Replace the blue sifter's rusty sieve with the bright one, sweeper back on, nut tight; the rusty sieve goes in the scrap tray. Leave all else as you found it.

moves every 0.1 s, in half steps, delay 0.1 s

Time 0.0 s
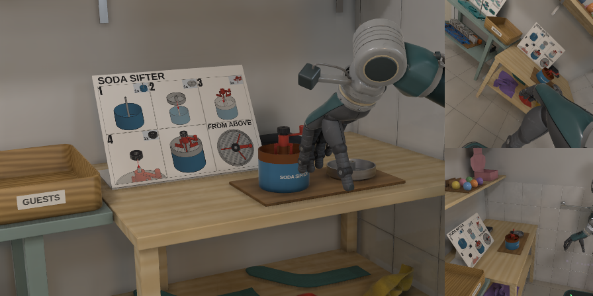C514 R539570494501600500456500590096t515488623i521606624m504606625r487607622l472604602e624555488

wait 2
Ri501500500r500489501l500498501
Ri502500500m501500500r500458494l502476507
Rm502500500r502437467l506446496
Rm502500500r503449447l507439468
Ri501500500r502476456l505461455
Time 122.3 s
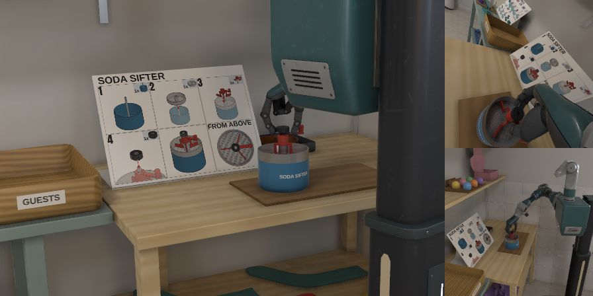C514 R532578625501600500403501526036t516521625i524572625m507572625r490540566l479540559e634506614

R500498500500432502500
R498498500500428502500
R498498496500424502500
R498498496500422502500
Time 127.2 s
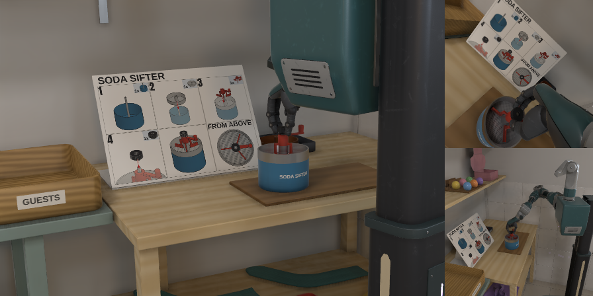C514 R532578626499600499466500594020t516528624i525563625m507562625r490543556l478542551e619509623

R500504496500620498500
R500502496500620496500
R500502496500604496500e404524521
R503502494500582496500t509525492i497490497e432498514
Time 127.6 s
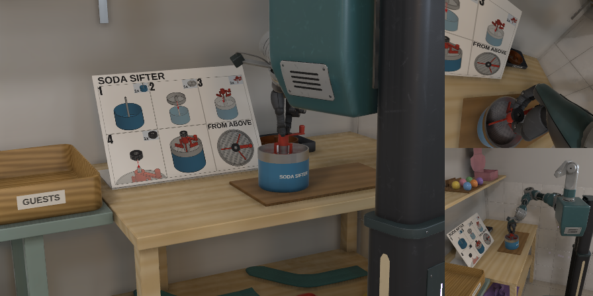C514 R532579626499600500544501590020t510527624i524559624m507564626r490543556l478542551e596513631

R505502492500550498500t510525492i498492497m498483493
R503502492500522498500t512525492
hold
hold
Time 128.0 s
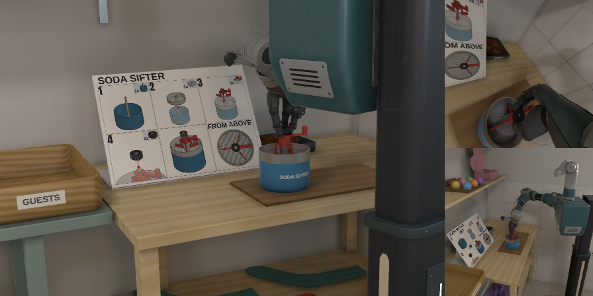C514 R532579626499600500563500578019t510527624i524559624m507564626r490543556l478542551e591512632

R500502496500508498500t513525491e490492501
R500502496500514498500e488484503
R500500496500518500500
R500500496500518500500e490492501
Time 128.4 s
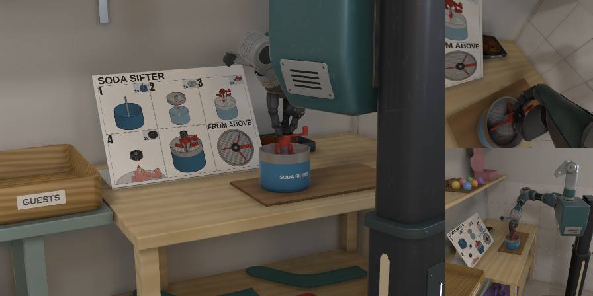C514 R532579626500600500568500573019t511528624i524559624m507565626r490543556l478542551e589510632

Rt513525492i498493498m498482492
hold
hold
R500500496t514526492i499494498
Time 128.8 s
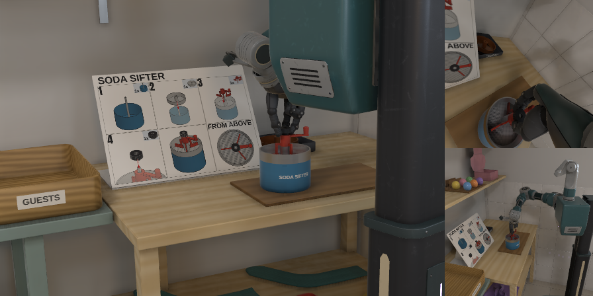C514 R532579626500600500571500570019t511527624i523558624m506565626r490543556l478542551e587509632

hold
hold
hold
hold
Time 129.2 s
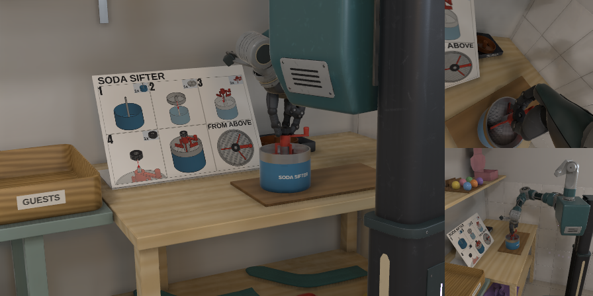C514 R532579625500600500571500570019t512527624i524559624m505564626r490543556l478542551e588509632

hold
Rt508515497i499496499m500489496
Rt501501500i500499500m500499500
Rt500499500i500501500m500501500
Rt500499500i500502500m500502500
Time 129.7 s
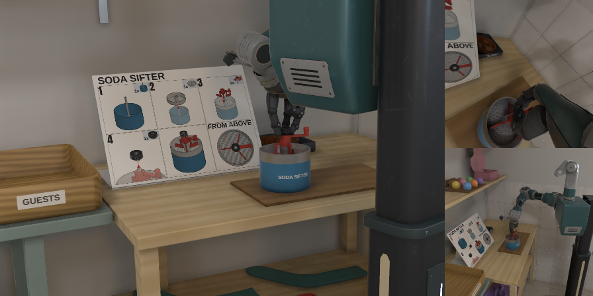C514 R532579626500600500572500570022t512526625i524559624m505566627r490543556l478542551e588509632

R500500496500502500500t501499500i500503500m500502500
Rt501498500i500503500m500502500
Rt501497500i500503500m500502500
hold
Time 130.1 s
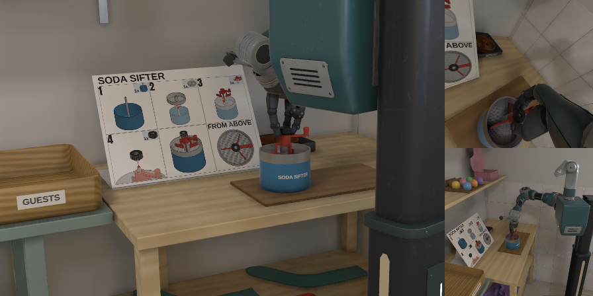C514 R532579625500600500572500569027t513523625i524563624m505568627r490543556l478542551e588509632

R498500498t501501499i500503500m500501499r500499502l500500502
Rt502502500i500503501r500498506l501498505
R498486498t502498500i500508501m501504499r500499504l500498503
R500458498500498500500t501492501i500512501m501509500r500499503l501498505
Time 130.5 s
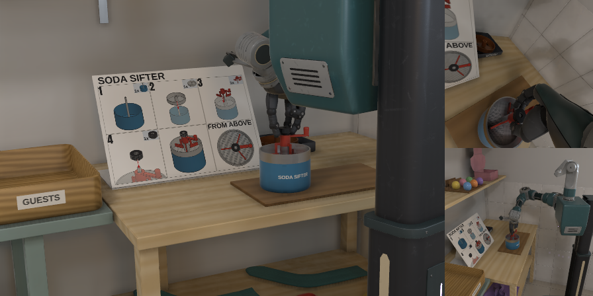C514 R532578625500600500572500569030t514524624i524567625m506570626r490541560l478540555e587509632

R512430499500494500500t501491500i500512500m501510500r500498504l500500503e517418494
R534416501500492500500e540386484
R558418505500492500500l500500502e575412475
R577436509498492498500r500500502e605468472
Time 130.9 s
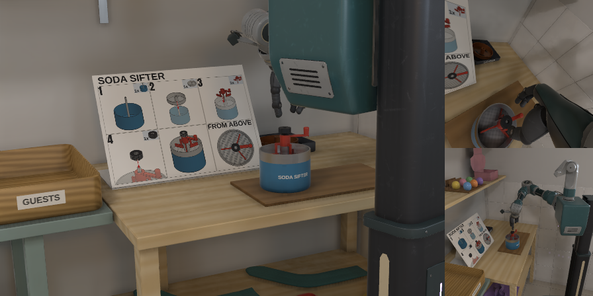C514 R538563626499600500569500573049t515515624i524579625m507579626r490539564l478540558e596492629

R575458511500492498500t500499500e601498473
R552478507r500501501e568502478
R524488500r500501501l501500501e535506489
R506494499e516504495
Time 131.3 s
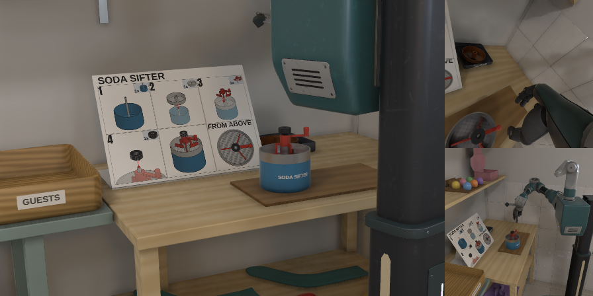C514 R550557628500600500566500575050t515514624i524579625m507580626r490540566l478540559e611491625

hold
R500500498500500500500
hold
R500498496
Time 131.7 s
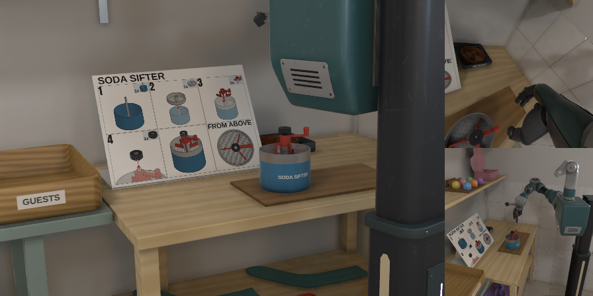C514 R550557629500600500566500575050t515514624i524579625m507580626r490540566l479540560e611492625

hold
hold
hold
hold
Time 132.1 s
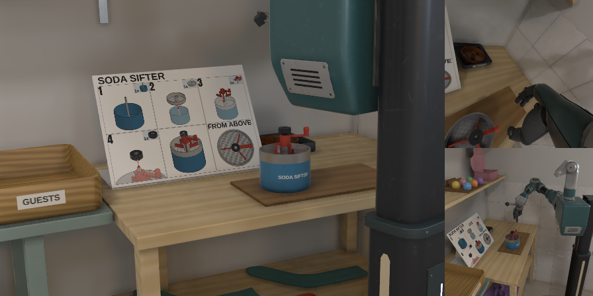C514 R550557628500600500566500575050t515514624i524579625m507580626r490540566l479540560e611492625

hold
hold
hold
hold
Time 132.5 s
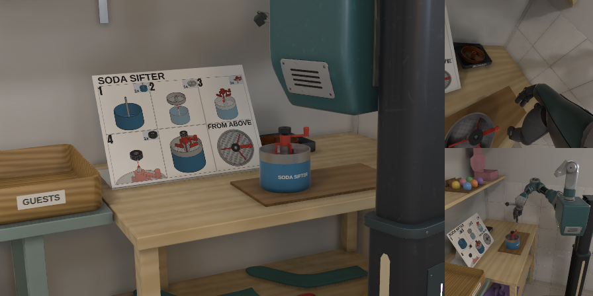C514 R550557628500600500566500575050t515514624i524579625m507580626r490540566l479540560e611492625

done
